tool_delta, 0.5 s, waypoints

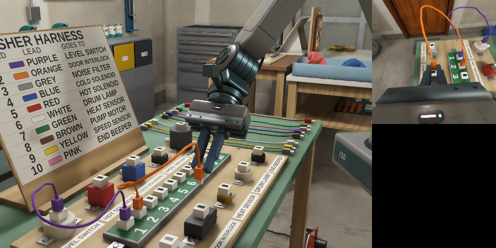R 30 284 655, -32 68 -66, -90 0 44, 13. Base. Camera 417, 0 30 95, 100 0 0

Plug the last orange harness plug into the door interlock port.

R487496523499505500487 B500500500
